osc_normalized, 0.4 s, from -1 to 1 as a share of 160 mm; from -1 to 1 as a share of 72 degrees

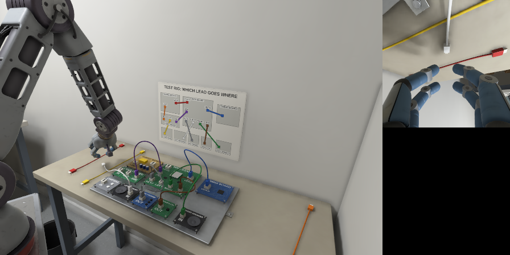R 652 357 75, 0 64 -77, -100 2 1, 22, tips 18 -19 147, 18 19 146, -18 19 147, -18 -20 147. Base. Camera 435 -581 531, 57 74 -35, 80 -60 3

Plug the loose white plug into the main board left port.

[-0.010, -0.034, -0.167, 0.077, -0.001, -0.029, 0.64, 0.000, 0.000, 0.000, 0.000, 0.000, 0.000, 0.000, 0.000, 0.000, 0.000, 0.000, 0.000, 0.000, 0.000, 0.000]
